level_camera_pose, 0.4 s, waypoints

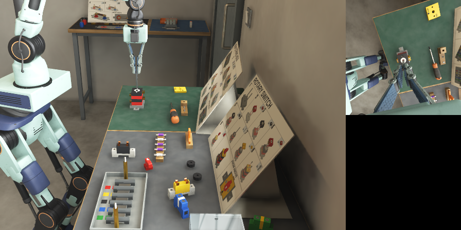R -144 508 1447, 0 100 0, 100 0 0, 7. Base. Camera 681, 1 45 89, 100 -2 0
R464627612500600500600500500007 B500500500

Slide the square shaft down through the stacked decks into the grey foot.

R464634612500600501600500500000
